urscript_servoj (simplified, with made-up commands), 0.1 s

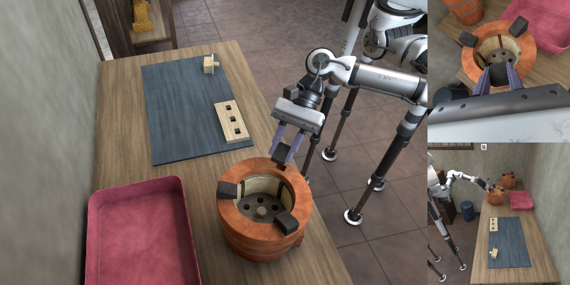R joints -65 99 79 133 124 85 -84, 744 15 248, 73 16 -66, 21 -98 1, 31. Torso joints 595. Base. Camera 1158 250 834, -43 -49 -76, -71 70 -5
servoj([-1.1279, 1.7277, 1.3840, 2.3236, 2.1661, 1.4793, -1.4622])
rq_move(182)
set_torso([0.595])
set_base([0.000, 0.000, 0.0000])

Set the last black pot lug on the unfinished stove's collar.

servoj([-1.1346, 1.7199, 1.3973, 2.3186, 2.1823, 1.4696, -1.4579])
rq_move(255)
